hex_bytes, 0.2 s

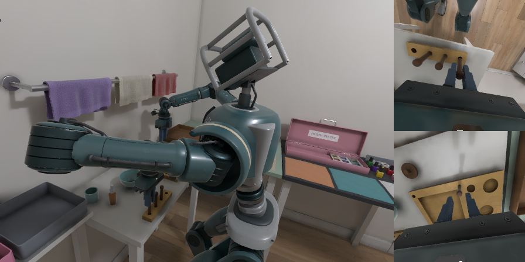R -152 466 1049, 0 100 -1, 37 1 93, 30. L -121 508 569, -1 100 2, -38 1 -93, 15. Base. Camera 586, 4 36 93, 99 -10 0

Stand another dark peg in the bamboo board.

800800800800800800BAB7FE7F3733800800800EA1800800800
